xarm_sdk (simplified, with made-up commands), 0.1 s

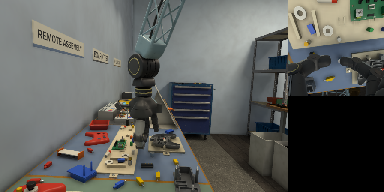R 602 -288 854, -3 -5 -100, -45 -89 6, 19, tips 0 -23 158, 30 124 157, 0 19 160, -30 125 157. Camera 775 347 1103, -26 -96 -11, -97 26 3
arm.set_servo_cartesian([602.3, -288.3, 854.3, 176.4, 0.3, -26.7])
arm.set_gripper_position(105)
arm.move_thumb(0.0, -23.0, 157.9)
arm.move_index(30.3, 124.1, 157.0)
arm.move_middle(0.0, 19.0, 160.3)
arm.move_ring(-30.3, 124.5, 156.8)

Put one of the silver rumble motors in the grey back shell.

arm.set_servo_cartesian([640.5, -256.2, 854.1, 176.7, -0.1, -29.2])
arm.set_gripper_position(90)
arm.move_thumb(0.0, -22.7, 157.1)
arm.move_index(30.3, 125.1, 157.0)
arm.move_middle(0.0, 18.0, 160.3)
arm.move_ring(-30.3, 125.5, 156.8)
